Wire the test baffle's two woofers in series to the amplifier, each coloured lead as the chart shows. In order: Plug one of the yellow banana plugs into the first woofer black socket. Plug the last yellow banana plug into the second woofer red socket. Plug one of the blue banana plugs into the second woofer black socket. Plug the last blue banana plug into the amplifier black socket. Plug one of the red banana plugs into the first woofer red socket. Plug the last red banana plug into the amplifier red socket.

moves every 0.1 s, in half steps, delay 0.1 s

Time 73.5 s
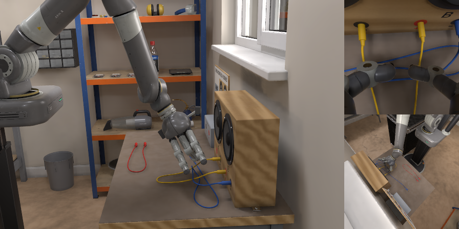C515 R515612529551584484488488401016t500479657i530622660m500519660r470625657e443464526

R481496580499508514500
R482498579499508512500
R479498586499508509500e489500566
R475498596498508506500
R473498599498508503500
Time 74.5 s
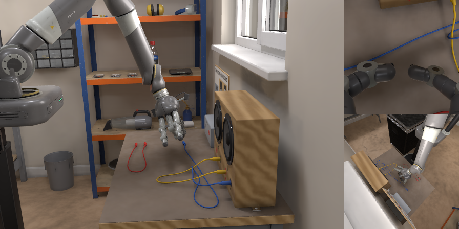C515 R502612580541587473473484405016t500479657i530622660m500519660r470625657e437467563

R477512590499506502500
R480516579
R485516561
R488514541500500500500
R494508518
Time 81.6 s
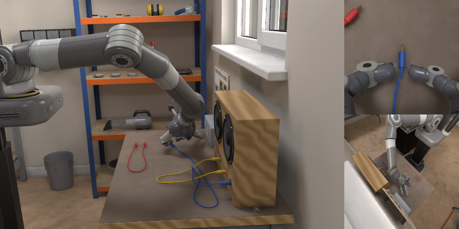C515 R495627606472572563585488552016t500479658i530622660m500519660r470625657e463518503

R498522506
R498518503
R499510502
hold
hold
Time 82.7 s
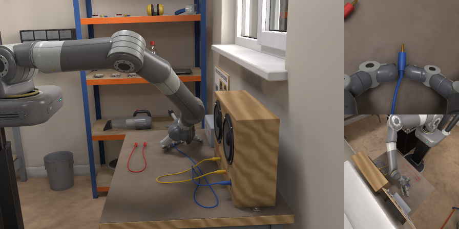C515 R495631607471573563584488552006t500483657i530621660m500513660r470625657e464520505

Rt500499500m500499499
Rt500504497i500502499m500491494r500496503
Rt500509494i500498502m500483489r500493506
Rt500513492i500494505m500478485r500493506
Ri500492506r500492506
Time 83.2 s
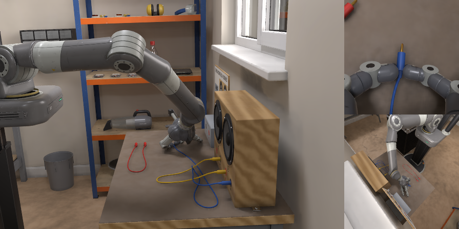C515 R495631607472573563584488552005t500483657i530621661m500512660r470622659e464520505

Rt500514492i500491507m500477485r500492506
Ri500493505r500492506
Ri500493505r500492506
Ri500496503
R498506499i500497502r500492506
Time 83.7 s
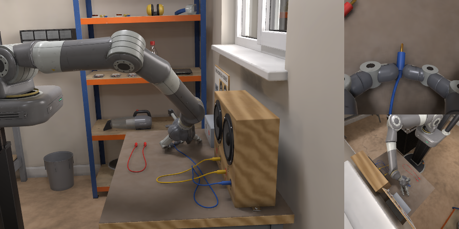C515 R495631607473573563584487552004t500483657i530609670m500511660r470619661e464520504

hold
Ri500505496r500507494
Ri500508494r500512489
Ri500509493
Ri500511492
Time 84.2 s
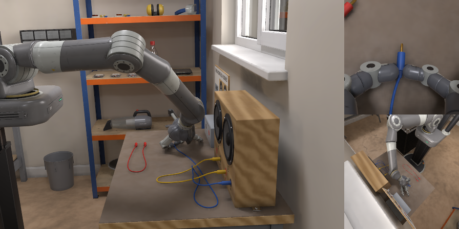C515 R495631607472573563584487552004t500484657i530614666m500512660r470628653e464520504

Ri500511491r500499501
Ri500510492r500496504
hold
hold
hold
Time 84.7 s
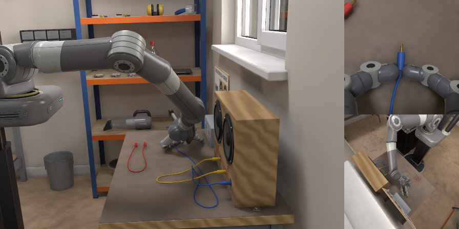C515 R495631607472573563584488552004t500484657i530625657m500512660r470626655e464520505

hold
R498488499
R498470499500502500500
R499454502500512500500
R499452504497524500500
R500462507494530501500
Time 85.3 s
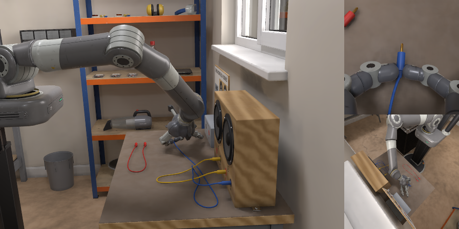C515 R495624607476573564588488546004t500484658i530625657m500511660r470626655e462511502

R501474508493534500500
R501480508491534499500
R500482510491534499500
R498486513488534499500
R495488516487534501500
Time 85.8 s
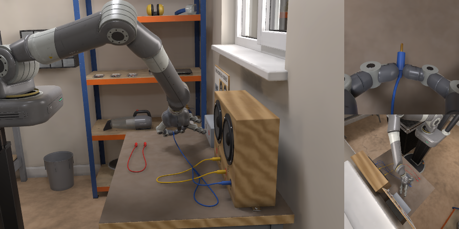C515 R496617610497578562598491516004t500484658i530625657m500511660r470626655e459494508

R493488520487532501500
R492490519484532501500
R496492519486532502500
R501494523486534502500
R500498524488534503500
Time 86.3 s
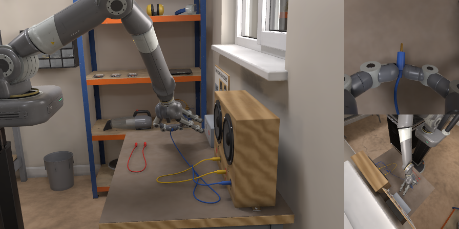C515 R495615615513585551599493485004t500484658i530625657m500511660r470626655e453477531

R500498527490534503500
R503498527493534503500
R504500528494534501500
R508502530497536500500
R511500533500536500500
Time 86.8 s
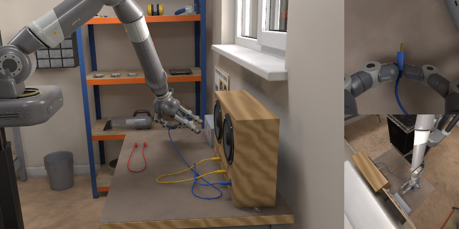C515 R496615622526589539589495454004t500484658i530625657m500511660r470626655e443471556

R516500529504534498500
R520502527505534496500
R521504525506534495500
R523504526509534491500
R522504524510534490500
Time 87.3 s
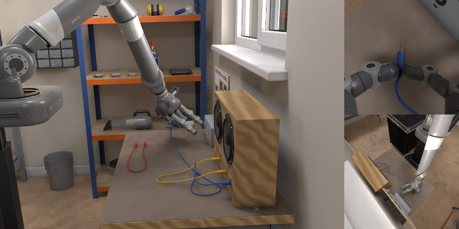C515 R502615630539586532568496427004t500484658i530625657m500511660r470626655e437472571

R522504521510534490500
R519506518508534489500
R517506517507534487500
R517506517507532487500
R515506516505534489500
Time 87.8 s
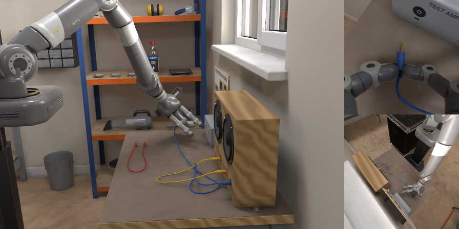C515 R508616635557579524540498408004t500484658i530625657m500511660r470626655e431478585

R519506514503534490500
R521506515501534491500
R528508513502534494500
R533510512501528496500
R537510507500518497500
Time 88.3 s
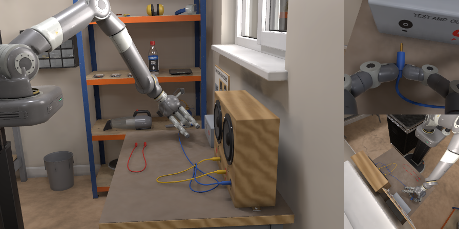C515 R515618638567574506509500400004t500484658i530625657m500511660r470626655e422488600

R535508503
R522506501500502500500
hold
hold
hold
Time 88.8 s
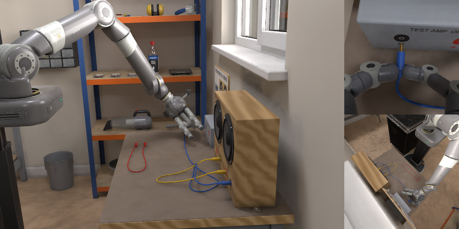C515 R521620639568573502503500400004t500484658i530625657m500511660r470626655e425491600

R506498499
R510496500500500503500
R510496500
R507498500
R504502501
